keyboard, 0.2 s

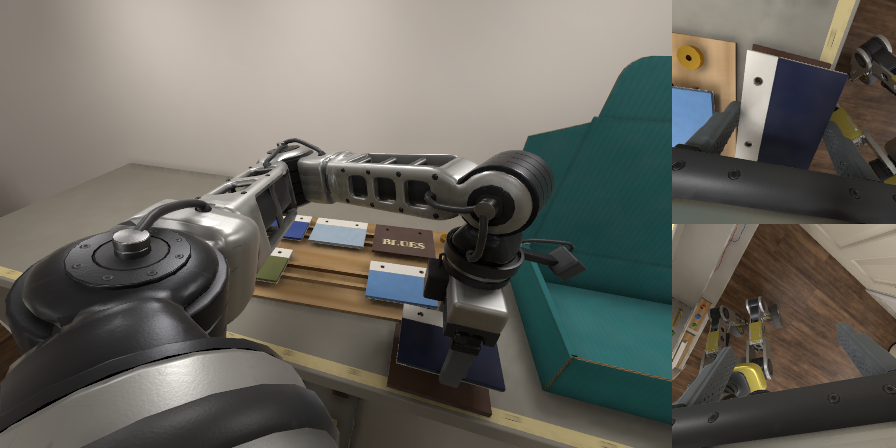R 350 63 -237, 0 100 0, 55 0 -84, 110. L 144 321 214, 0 100 0, -29 0 -96, 89. Base. Head 57 34. Camera 392, 0 56 83, 100 0 0

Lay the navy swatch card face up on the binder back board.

L> f5 x5
